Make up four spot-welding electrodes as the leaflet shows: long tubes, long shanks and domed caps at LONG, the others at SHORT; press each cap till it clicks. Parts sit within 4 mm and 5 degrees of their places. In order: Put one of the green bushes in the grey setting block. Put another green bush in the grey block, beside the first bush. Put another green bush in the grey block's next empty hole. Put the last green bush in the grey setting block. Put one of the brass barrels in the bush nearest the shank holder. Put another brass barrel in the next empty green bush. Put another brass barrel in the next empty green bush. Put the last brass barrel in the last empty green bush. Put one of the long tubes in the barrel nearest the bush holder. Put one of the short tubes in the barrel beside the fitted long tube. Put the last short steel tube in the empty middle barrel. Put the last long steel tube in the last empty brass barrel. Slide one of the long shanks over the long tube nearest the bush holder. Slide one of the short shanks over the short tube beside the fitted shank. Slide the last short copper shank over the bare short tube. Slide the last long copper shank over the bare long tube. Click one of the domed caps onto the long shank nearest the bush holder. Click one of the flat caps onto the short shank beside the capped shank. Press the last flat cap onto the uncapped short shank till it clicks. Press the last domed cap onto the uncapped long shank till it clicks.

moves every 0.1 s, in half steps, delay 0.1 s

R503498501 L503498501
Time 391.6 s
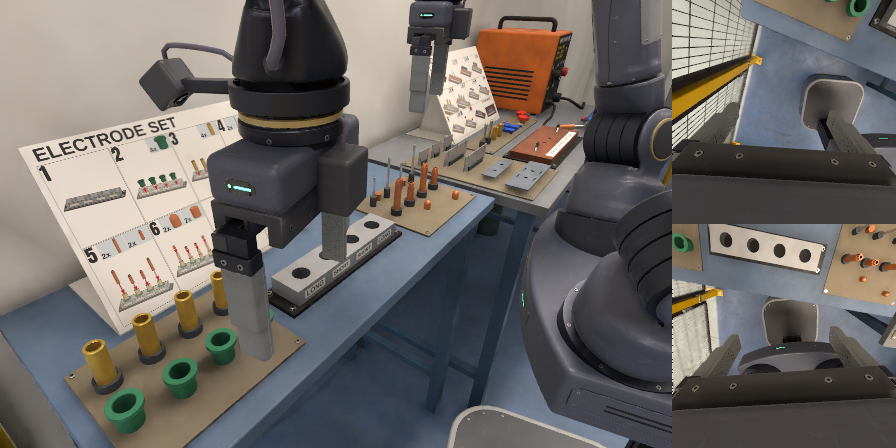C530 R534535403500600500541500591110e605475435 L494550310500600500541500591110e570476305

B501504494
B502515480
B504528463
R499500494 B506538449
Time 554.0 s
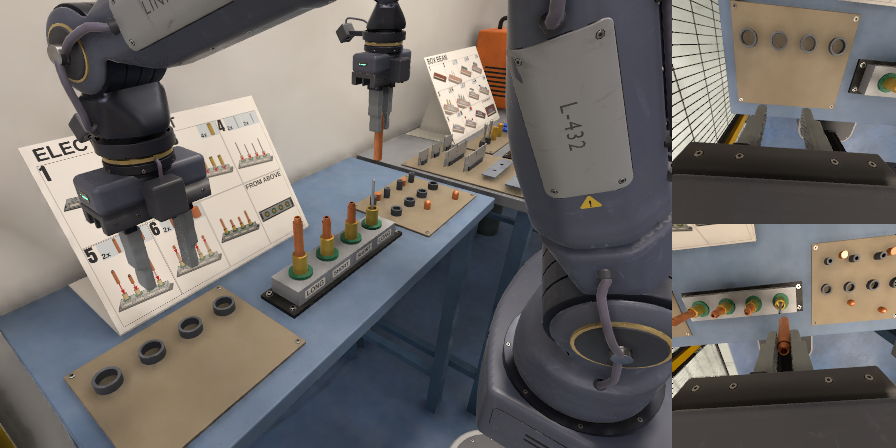C530 R519554429500600500563500578015e596480424 L453568340500600500563500578041e520483308

R500502497
hold
hold
R504514502
R504528502
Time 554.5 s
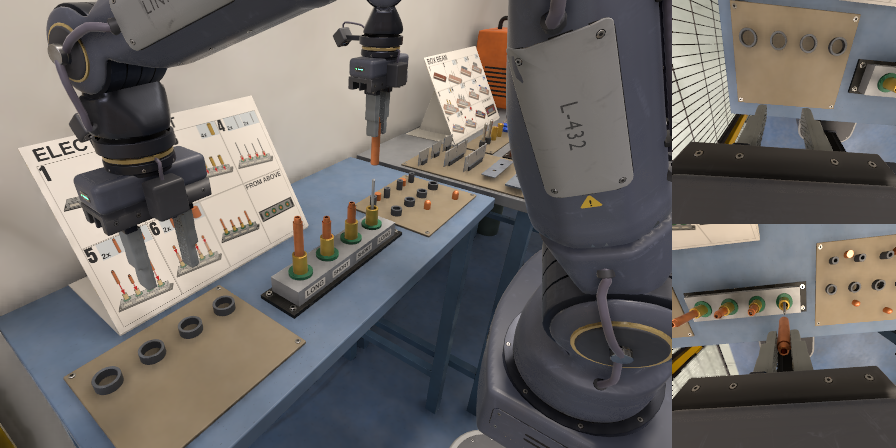C530 R518555428500600500563500578015e595480423 L453568340500600500563500578041e520483308

R501530502
R501526502
R503522500
R504520499
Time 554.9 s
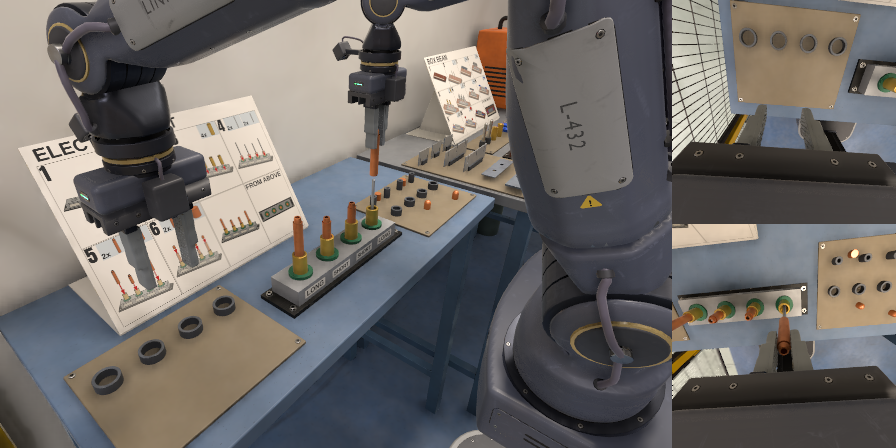C530 R518562428500600500563500578015e593481424 L453568340500600500563500578041e520483308

R503526500
R503538500
R504546502
R504546502
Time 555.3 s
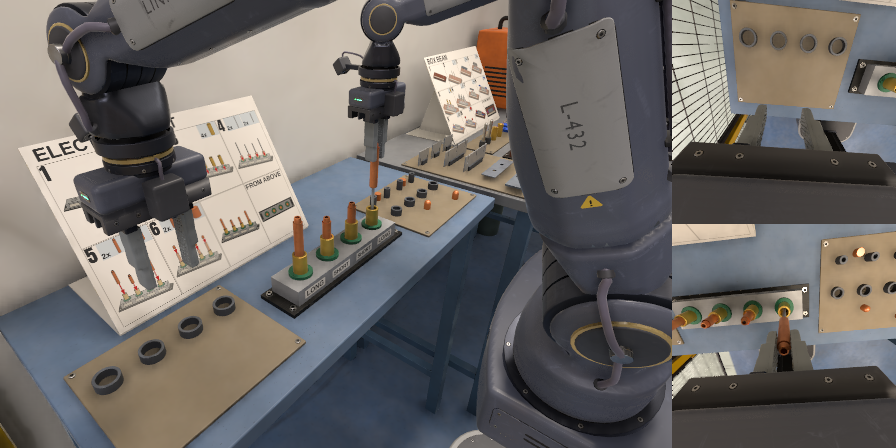C530 R518570428500600500563500578015e591483425 L453568340500600500563500578041e520483308

R504538499
R503530498
R502524499
R503522500
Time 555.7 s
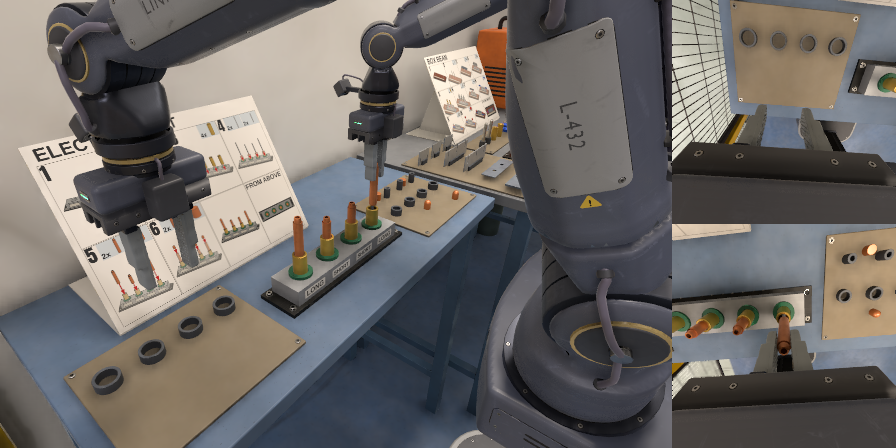C530 R518577428500600500563500578015e589484425 L453568340500600500563500578041e520483308

R503524500
R503522500
R503512500
hold
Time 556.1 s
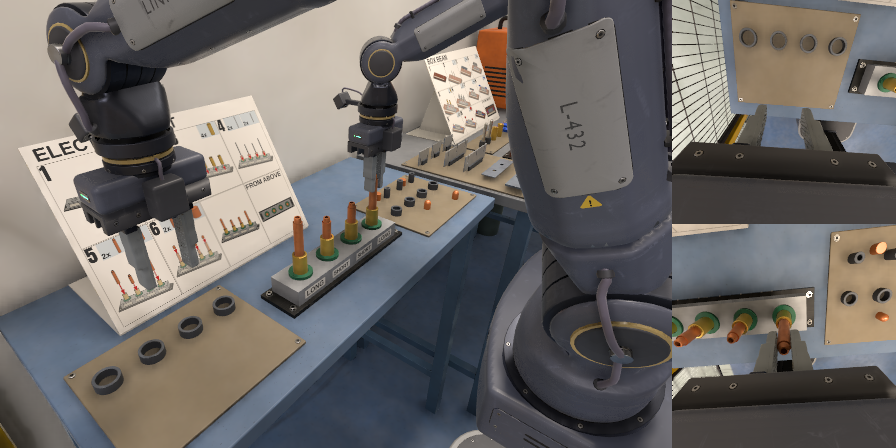C530 R518583428500600500563500578015e586485426 L453568340500600500563500578041e520483308

hold
R503498500500500500519
hold
hold
hold
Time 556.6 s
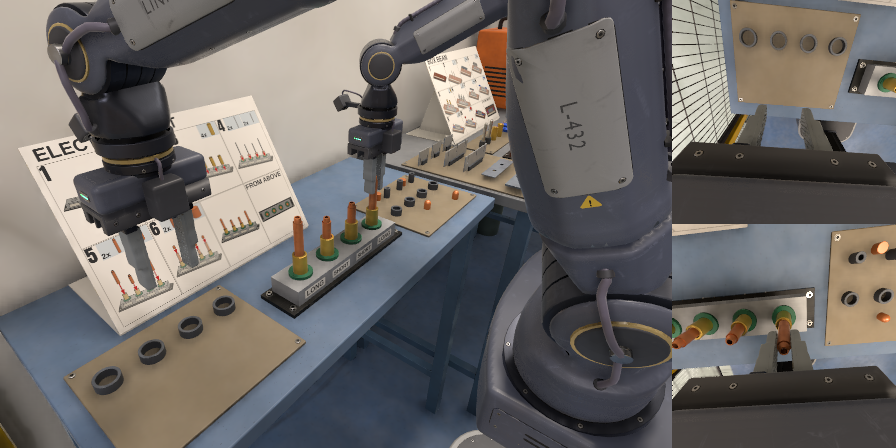C530 R518583428500600500563500578021e586485426 L453568340500600500563500578041e520483308

hold
hold
R503496500
R503480500
R503460500
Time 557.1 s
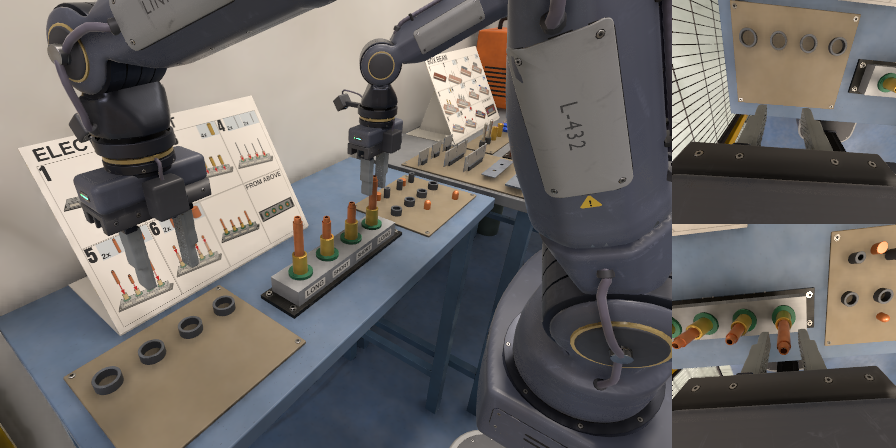C530 R518583428500600500563500578034e587485426 L453568340500600500563500578041e520483308

R506438501
R511428507500500500494
R531450527
R554484547
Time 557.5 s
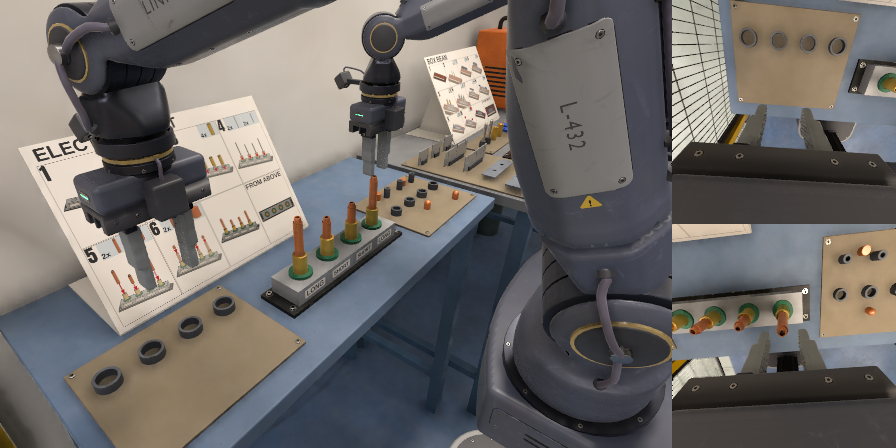C530 R519570430499600500563500578034e594482426 L453568340500600500563500578041e520483308

R567518560
R569540563
R568552561
R569556560
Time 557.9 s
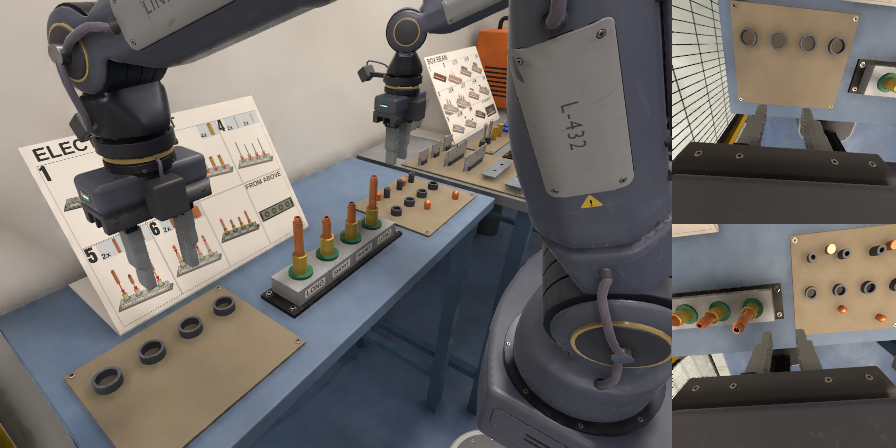C530 R533575443500600500563500578028e603480431 L453568341500600500563500578041e520483308

R564556557
R564560557
R562566553
R551564546
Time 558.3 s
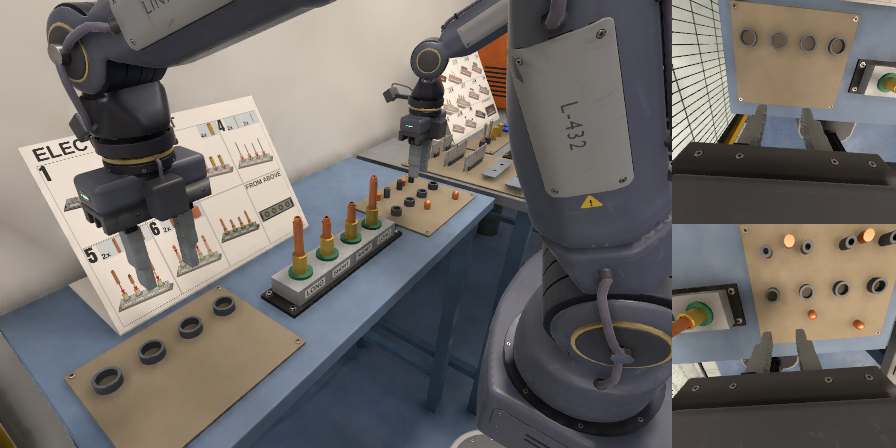C530 R546587454500600500563500578028e606481435 L453568341500600500563500578041e520483308

R539556533
R522540518
R509522505
R503506500
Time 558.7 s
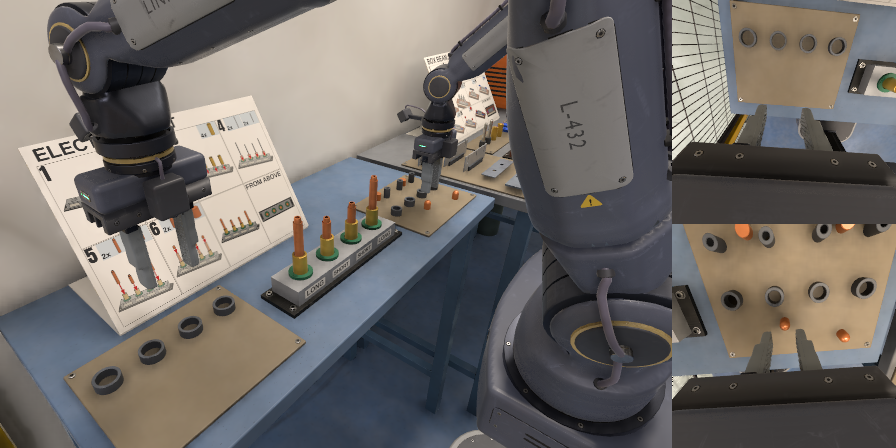C530 R554600462500600500563500578028e604485440 L453568341500600500563500578041e520483308

hold
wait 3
R500498497
hold
hold
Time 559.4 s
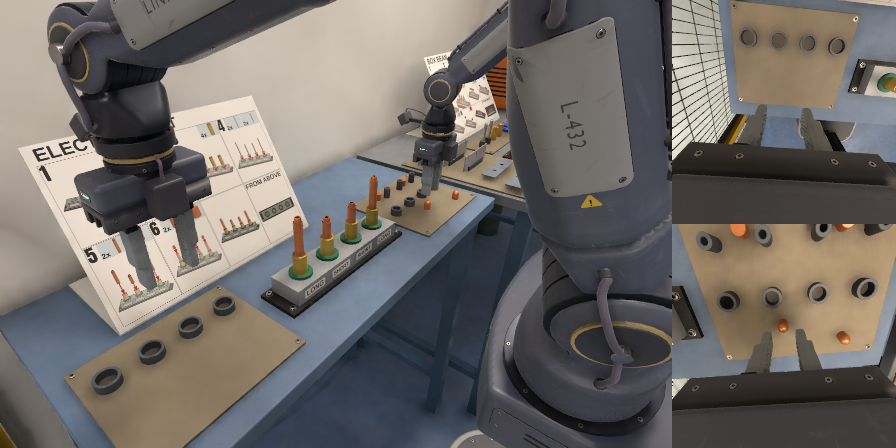C530 R554600461500600500563500578028e604485440 L453568341500600500563500578041e520483308

hold
R500510500
R500522500
R502532499
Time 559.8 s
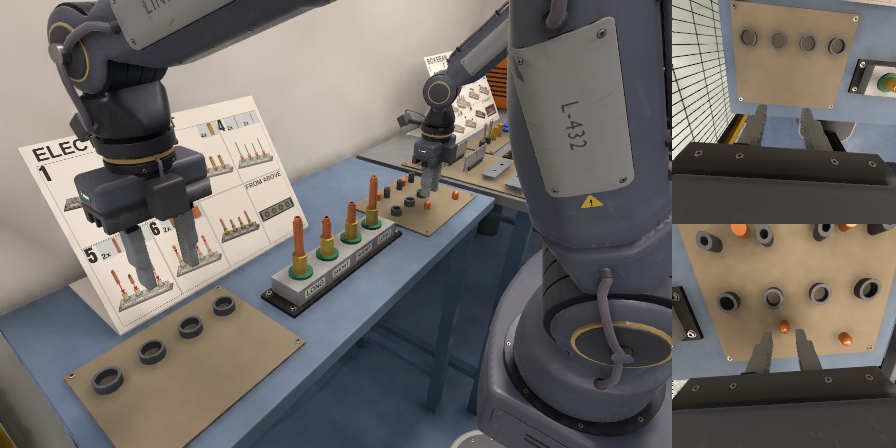C530 R553601461500600500563500578028e603485440 L453568341500600500563500578041e520483308

R502536499e482518519
R503532500
R503524500
R503514498
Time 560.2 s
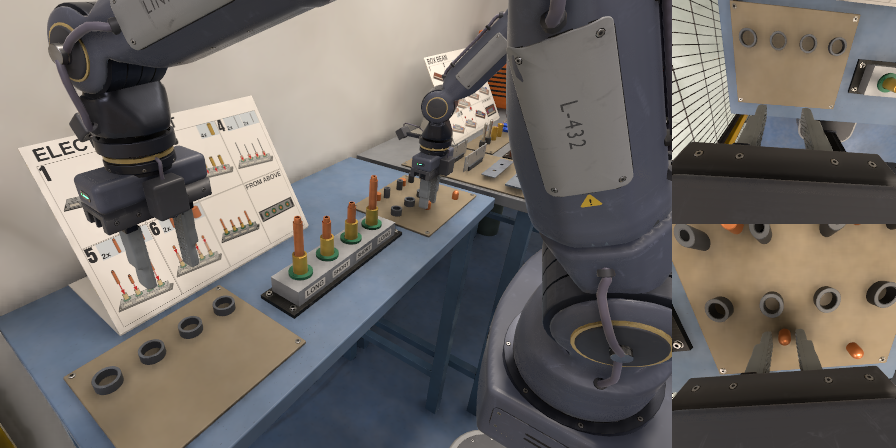C530 R553609461500600500563500578028e599489444 L453568341500600500563500578041e520483308

R502504499
hold
R503498500500500500472
hold
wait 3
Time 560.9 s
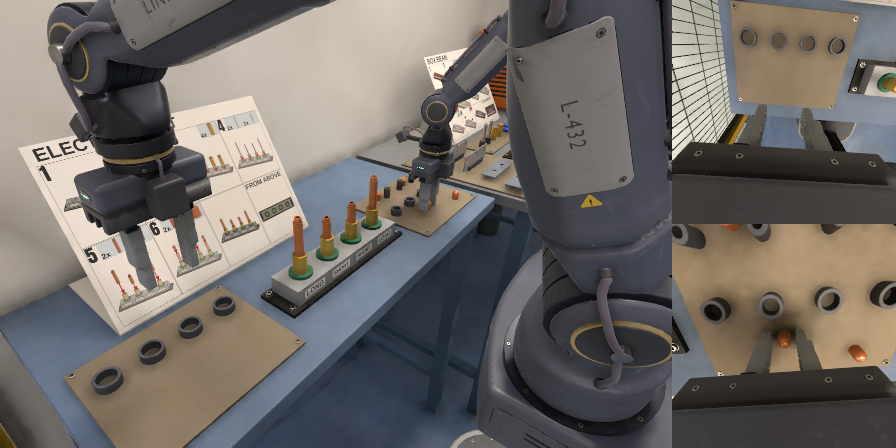C530 R553610461500600500563500578028e598489444 L453568341500600500563500578041e520483308

hold
hold
hold
R502496499
R502480499
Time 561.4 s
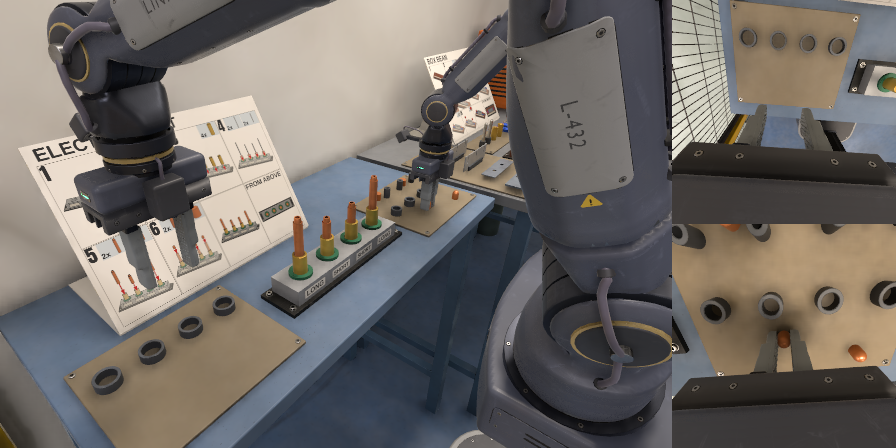C530 R553610461500600500563500578015e598489444 L453568341500600500563500578041e520483308

R502458499
R496436495
R491422489
R481420479
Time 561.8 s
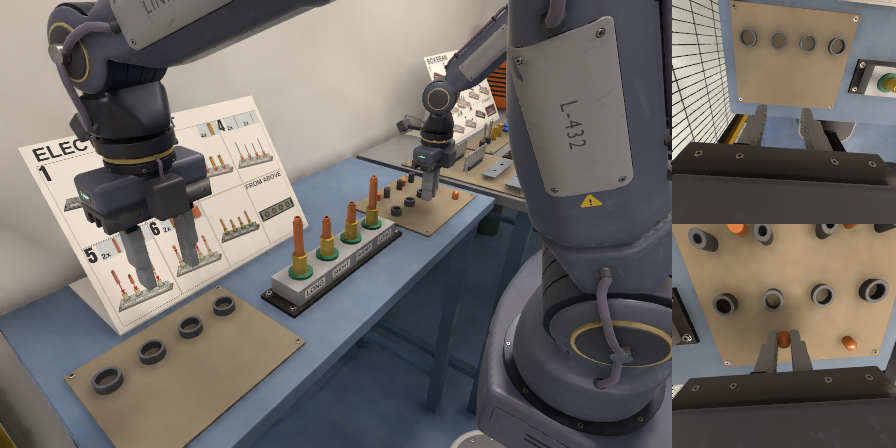C530 R553602461500600500563500578015e603486441 L453568341500600500563500578041e520483308

R474422470
R467434460
R456440450
R447448442
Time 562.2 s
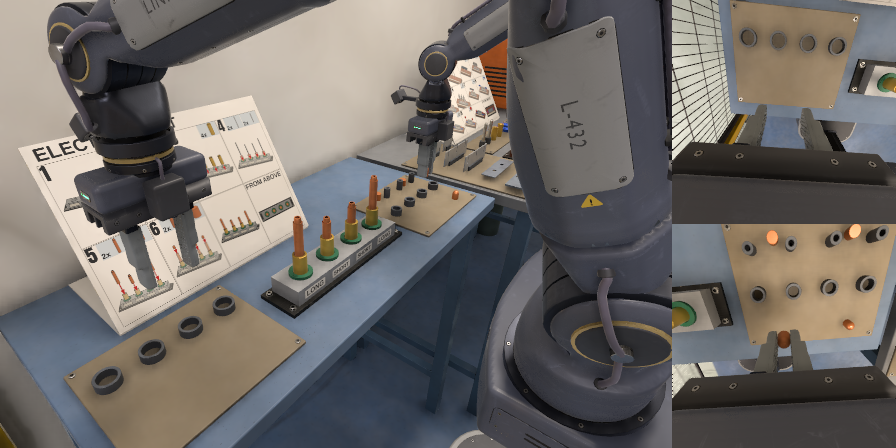C530 R546583453500600500563500577015e608480433 L453568341500600500563500578041e520483308

R441454434
R435458426
R435462426
R434464425
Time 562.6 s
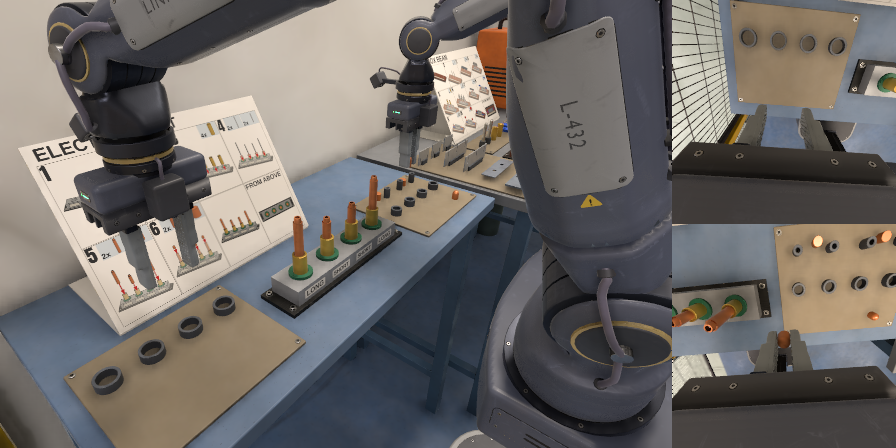C530 R534575441500600500563500578015e603480430 L453568341500600500563500578041e520483308

R434466425
R432464426
R434464428
R434464425
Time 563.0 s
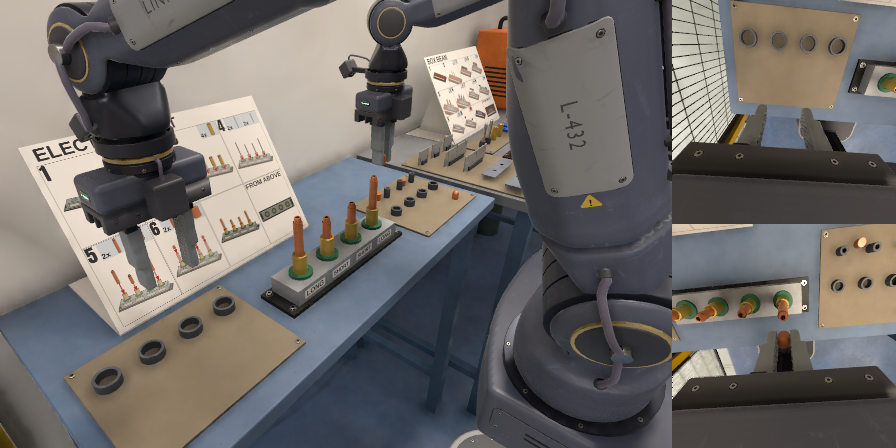C530 R519567424500600500563500577015e592481424 L453568341500600500563500578041e520483308

R434464425
R431464424
R432468426
R433478423
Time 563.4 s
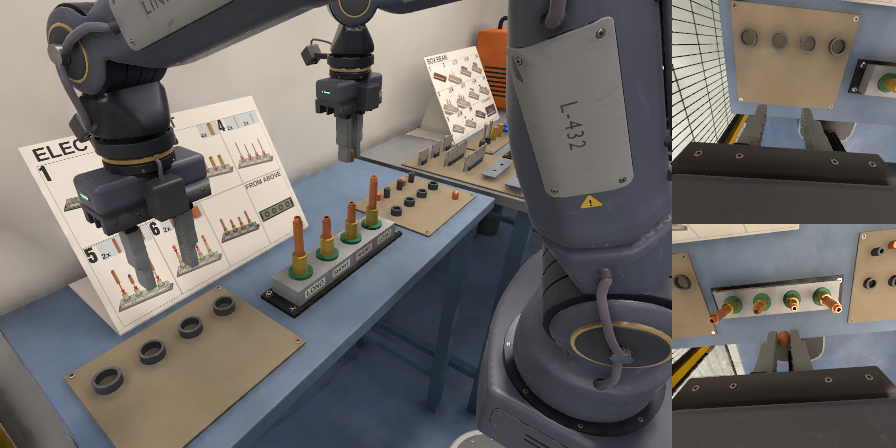C530 R503559407500600500563500577015e580486415 L453568340500600500563500578041e520483308

R434494425
R441526434
R456554450
R475560471
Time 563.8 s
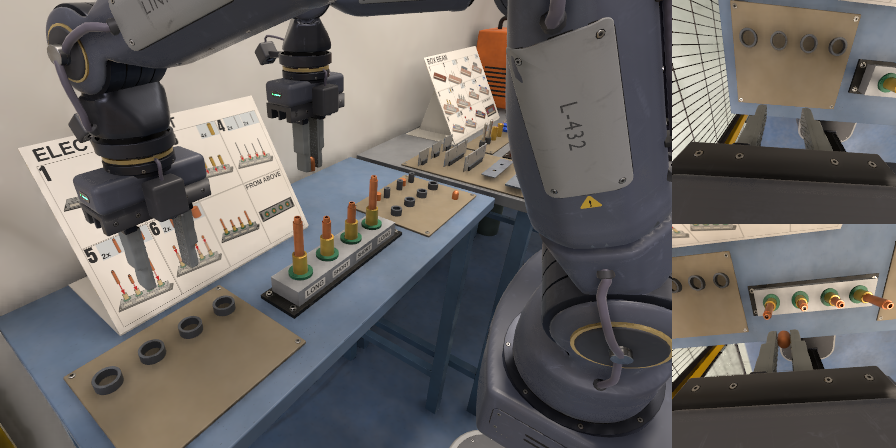C530 R487560390501600500563499578015e563498403 L453568340500600500563500578041e520483308

R493546491
R502524499
hold
hold
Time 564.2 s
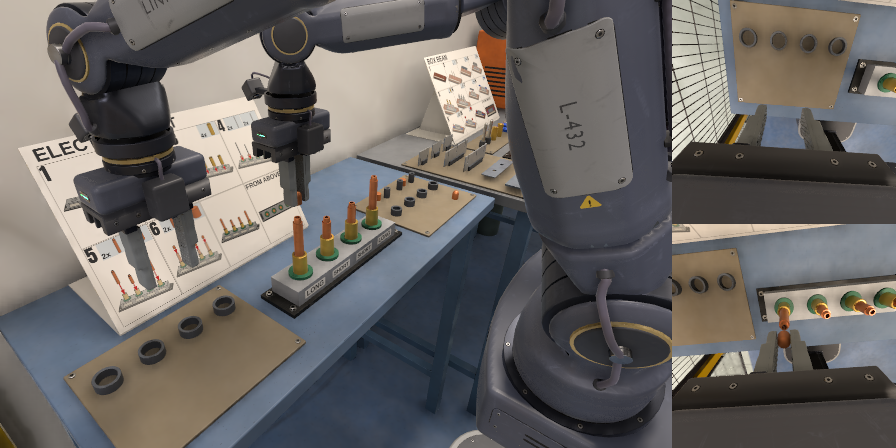C530 R485569387500600500563500577015e561500402 L453568341500600500563500578041e520483308

hold
hold
hold
R504498502
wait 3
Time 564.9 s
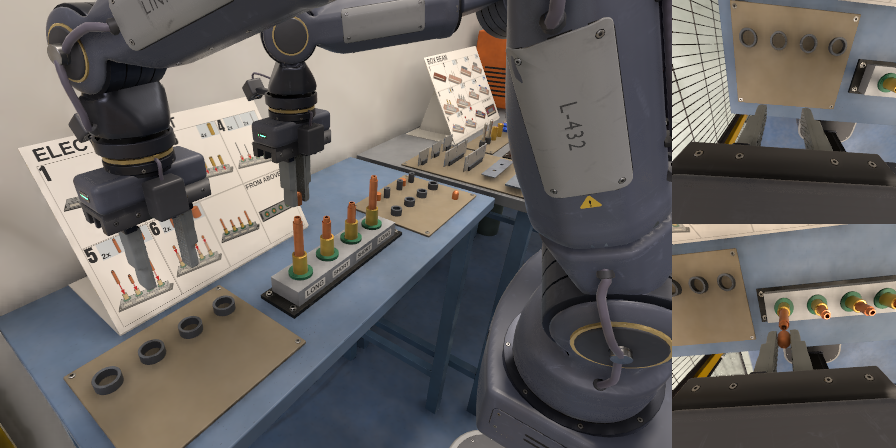C530 R485569387500600500563500578015e561500403 L453568340500600500563500578041e520483308

R502512503
R502526503
R502526503
R503520500
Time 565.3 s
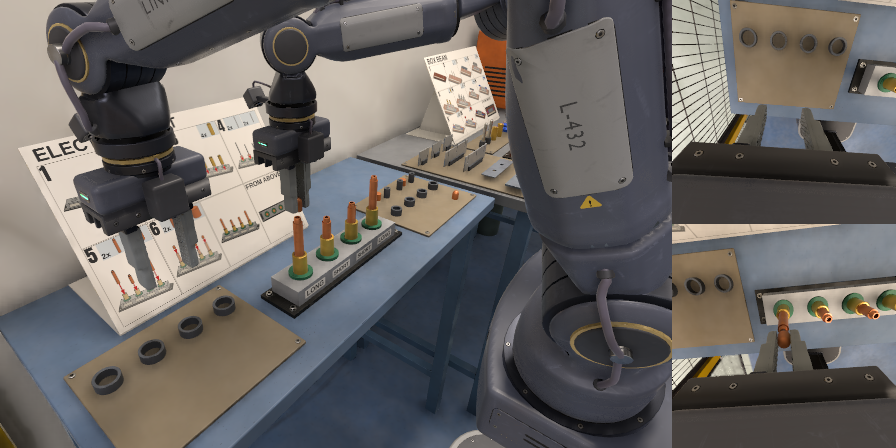C530 R485573388500600500563500578015e561501403 L453568340500600500563500578041e520483308

R503516500
R503516500
R503516500
R503514500
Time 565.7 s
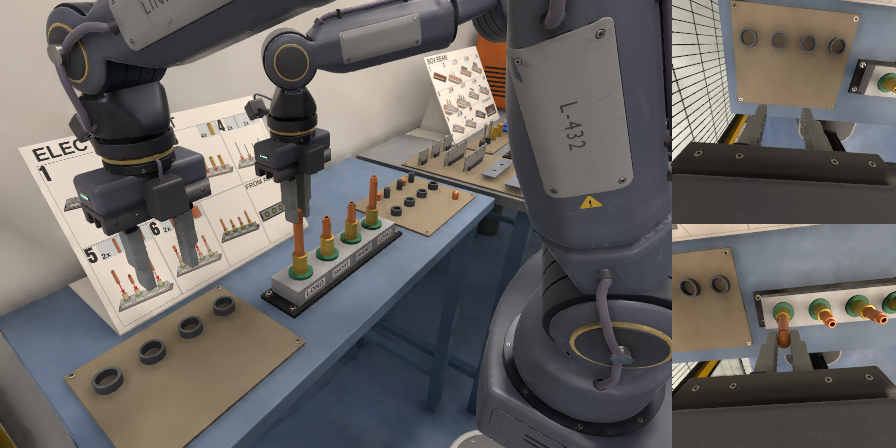C530 R485577388500600500563500577015e560501403 L453568340500600500563500578041e520483308

R503516500
R504520502
R504520502
R504518502
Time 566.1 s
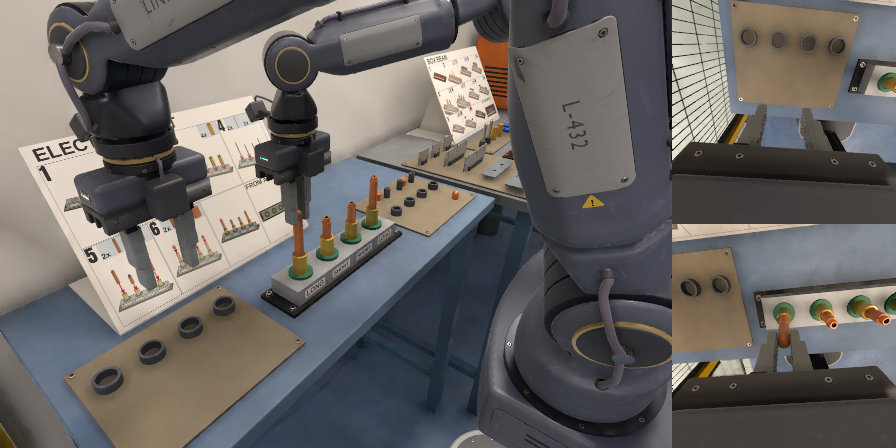C530 R485577388499600500563501577015e560502403 L453568340500600500563500578041e520483308

R504510502
R504502502
R504500502
hold
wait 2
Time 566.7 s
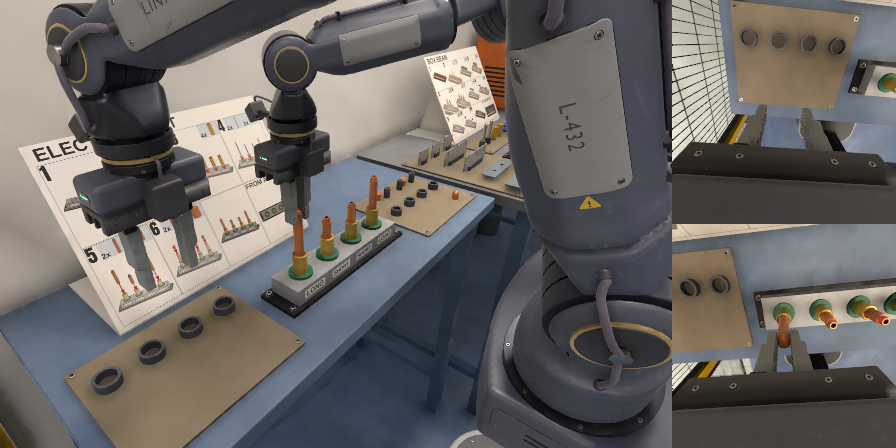C530 R485577388500600500563500577015e560501403 L453568340500600500563500578041e520483308

R504500499500500500513
hold
hold
hold
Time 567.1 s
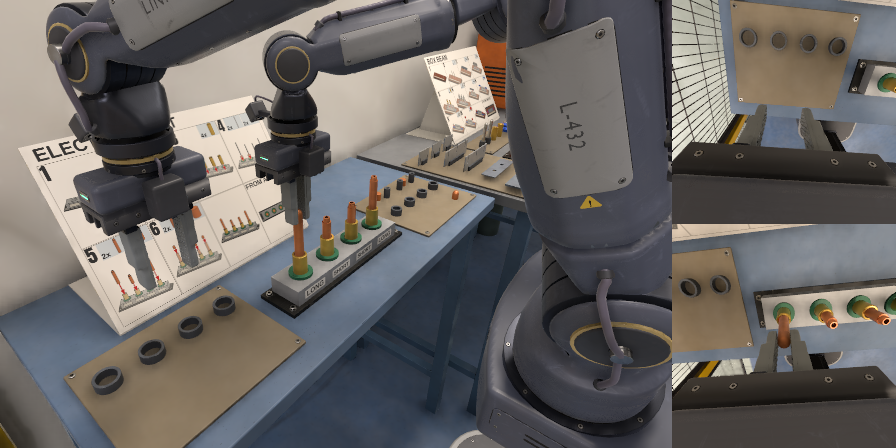C530 R485577388500600500563501577015e560501403 L453568340500600500563500578041e520483308

R503498500
hold
R503494500
R503480500
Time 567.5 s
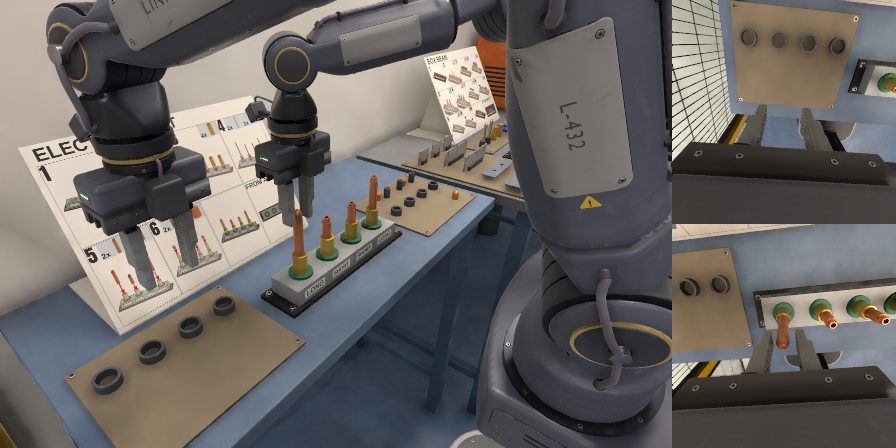C530 R485577388500600500563500577028e560501403 L453568340500600500563500578041e520483308

R504460502
R509440511
R514434525
R525456549
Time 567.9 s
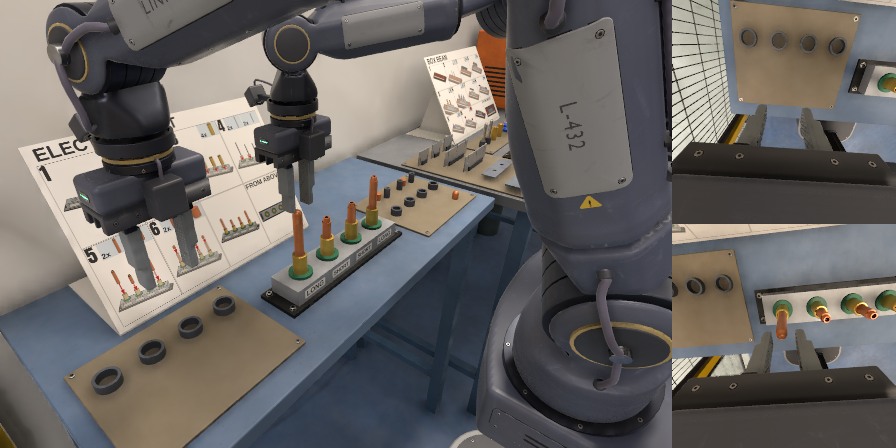C530 R486567389500600500563500578028e563498404 L453568340500600500563500578041e520483308

R536486569500496500500
R538504575500482500500
R538514575502470499500
R536522573502466499500
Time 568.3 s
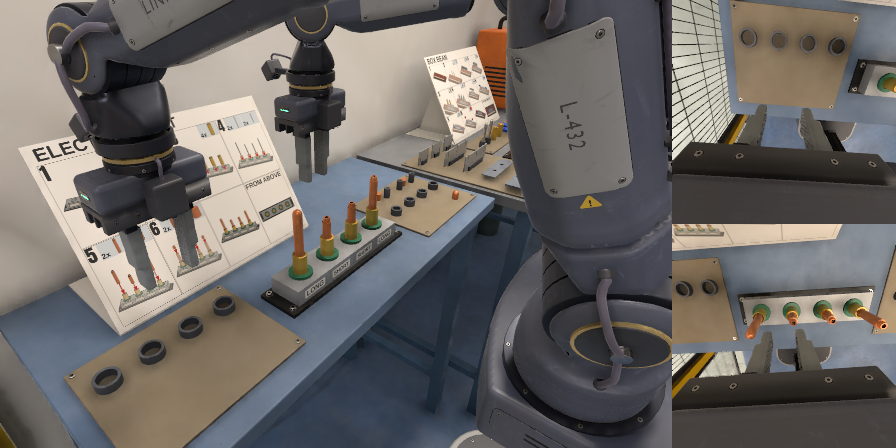C530 R492565404500600500556500583028e570493414 L453568341500600500563500578041e520483308

R536526573500466500500
R537526570500466500500
R538526572500466500500
R538526575500466500500
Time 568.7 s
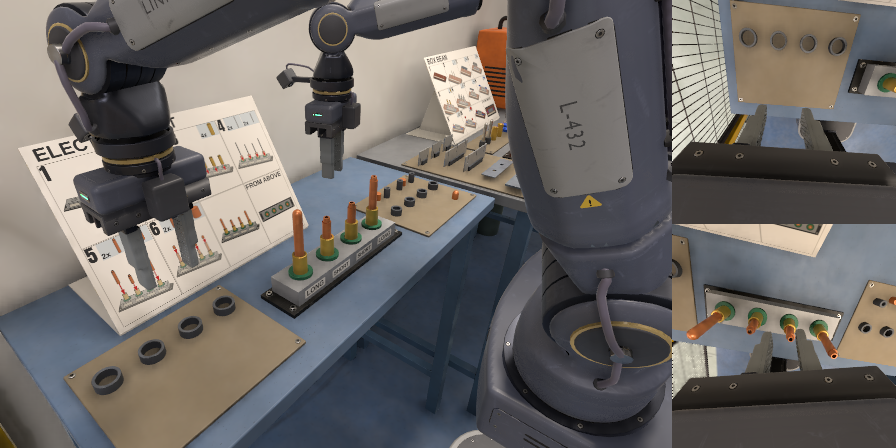C530 R499570418500600500535500594028e575491422 L453568341500600500563500578041e520483308

R536526573500466500500
R537526570500464500500
R537526570500466500500
R536526573500466500500
